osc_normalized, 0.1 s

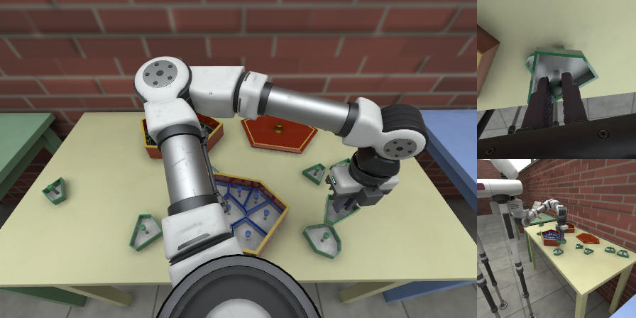R 484 -237 141, 0 -1 -100, 10 -99 1, 14. Base. Head 0 50. Camera 247 0 583, 65 0 -76, 0 -100 0

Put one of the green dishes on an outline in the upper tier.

[0.078, 0.129, -0.002, 0.011, 0.003, -0.036, 1.00, 0.000, 0.000, 0.000, 0.000, 0.000]
